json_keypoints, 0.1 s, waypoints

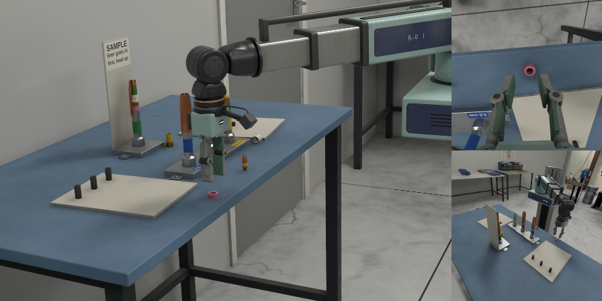R 478 496 896, 0 -1 -100, 7 100 -1, 36. Camera -205 1782 1388, 43 -85 -29, -90 -44 -5
{"arm": {"points": [477.8, 496.4, 1016.0, 475.8, 468.0, 896.2, 479.6, 523.4, 895.9]}}

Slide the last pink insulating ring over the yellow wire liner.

{"arm": {"points": [478.0, 500.3, 1007.1, 476.0, 472.6, 887.1, 479.8, 528.0, 887.1]}}
